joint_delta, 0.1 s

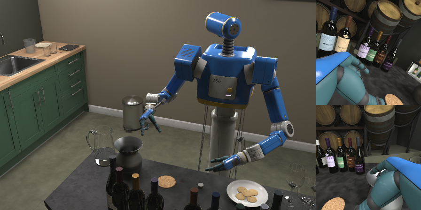R joints -25 28 16 135 39 -48 48, 451 -319 204, 50 53 -69, 82 -54 17, 72, tips 15 -12 123, 16 105 124, 6 44 74. L joints 17 27 -21 92 83 -38 17, 582 38 160, -7 -91 -41, -99 11 -7, 46, tips 15 -5 125, 15 -88 125, 6 -44 74. Torso joints 795. Base. Camera 1914 236 1127, -85 -30 -44, -33 94 0

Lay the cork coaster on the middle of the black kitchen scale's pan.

R553531450488449441489499t500500500i500500500m500500501 L513516479504456488523480t500490500i500511500m500500498 B500500500
